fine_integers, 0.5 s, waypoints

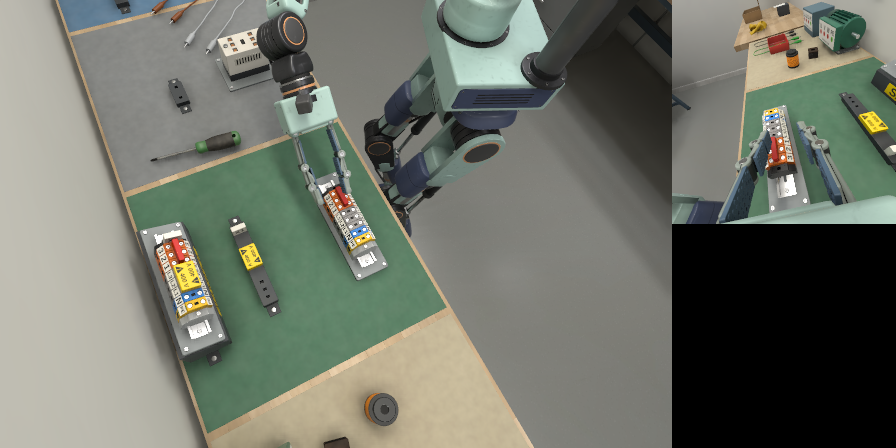R 338 302 116, -28 73 -62, 93 36 0, 47. Base. Camera 422 662 803, -12 -38 -92, -99 9 9
33799,30164,11620,-13097,-19122,-6359,4688,0,0,0

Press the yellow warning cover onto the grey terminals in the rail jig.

48798,36910,11409,-13233,-19319,-6254,5284,0,-6,-1
